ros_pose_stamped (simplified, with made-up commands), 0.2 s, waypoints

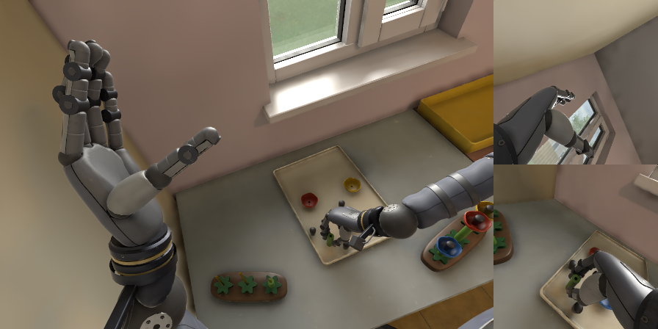R 402 -82 43, -2 29 -96, 100 7 1, 12, tips 16 31 125, 24 59 126, 7 58 126, -10 40 66, -21 39 59. L 401 171 682, 5 -80 60, -71 -45 -55, 96, tips 15 12 123, 21 -106 124, 4 -106 125, -13 -107 122, -28 -104 102. Camera 193 171 811, 59 -20 -78, -50 -85 -17
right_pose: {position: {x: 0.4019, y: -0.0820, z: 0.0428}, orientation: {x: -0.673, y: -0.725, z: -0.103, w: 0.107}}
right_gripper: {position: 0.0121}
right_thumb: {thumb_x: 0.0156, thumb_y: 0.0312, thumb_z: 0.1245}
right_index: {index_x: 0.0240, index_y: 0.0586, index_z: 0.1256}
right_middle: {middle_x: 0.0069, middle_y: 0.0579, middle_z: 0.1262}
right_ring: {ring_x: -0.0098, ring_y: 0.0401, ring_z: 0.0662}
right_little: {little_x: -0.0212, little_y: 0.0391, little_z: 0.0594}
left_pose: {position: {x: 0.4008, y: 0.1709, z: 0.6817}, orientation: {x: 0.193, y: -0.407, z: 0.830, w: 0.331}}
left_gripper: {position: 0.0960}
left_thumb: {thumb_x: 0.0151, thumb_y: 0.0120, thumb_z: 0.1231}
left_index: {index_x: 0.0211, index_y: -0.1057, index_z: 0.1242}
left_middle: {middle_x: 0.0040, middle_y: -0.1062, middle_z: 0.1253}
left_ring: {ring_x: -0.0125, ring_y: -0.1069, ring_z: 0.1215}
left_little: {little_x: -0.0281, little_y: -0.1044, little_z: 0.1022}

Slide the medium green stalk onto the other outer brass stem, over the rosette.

right_pose: {position: {x: 0.4020, y: -0.0820, z: 0.0430}, orientation: {x: -0.673, y: -0.725, z: -0.104, w: 0.105}}
right_gripper: {position: 0.0000}
right_thumb: {thumb_x: 0.0159, thumb_y: 0.0406, thumb_z: 0.1216}
right_index: {index_x: 0.0229, index_y: 0.0544, index_z: 0.1241}
right_middle: {middle_x: 0.0060, middle_y: 0.0518, middle_z: 0.1232}
right_ring: {ring_x: -0.0098, ring_y: 0.0401, ring_z: 0.0642}
right_little: {little_x: -0.0212, little_y: 0.0391, little_z: 0.0574}
left_pose: {position: {x: 0.4011, y: 0.1705, z: 0.6817}, orientation: {x: 0.193, y: -0.407, z: 0.830, w: 0.331}}
